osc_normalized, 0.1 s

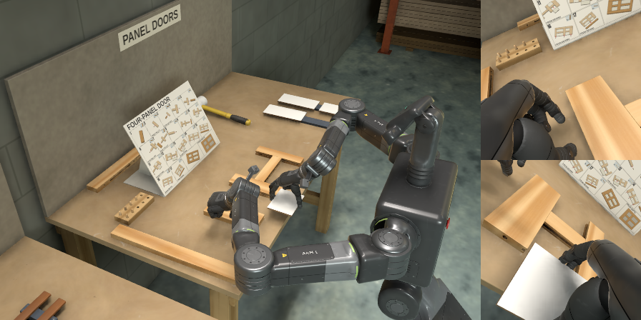R 412 -91 58, 0 -3 -100, 100 -1 0, 87, tips 15 -4 125, 23 98 126, 7 98 126, -10 43 56, -22 42 50. L 564 74 66, 1 -31 -95, -100 -2 0, 17, tips 15 -24 124, 15 -69 125, 6 -43 74, -10 -41 66, -22 -39 59. Base. Camera -15 1115 1100, 37 -74 -57, -89 -46 1

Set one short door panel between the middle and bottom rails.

[-0.002, 0.006, -0.054, -0.001, -0.001, 0.005, -0.50, 0.000, 0.000, 0.000, 0.000, 0.000, 0.000, 0.000, 0.000, 0.000, 0.000, 0.000, 0.000, 0.000, 0.000, 0.000, 0.000, 0.000, 0.000, 0.000, 0.000, 0.000, 0.66, 0.000, 0.000, 0.000, 0.000, 0.000, 0.000, 0.000, 0.000, 0.000, 0.000, 0.000, 0.000, 0.000, 0.000, 0.000, 0.000, 0.000, 0.000]
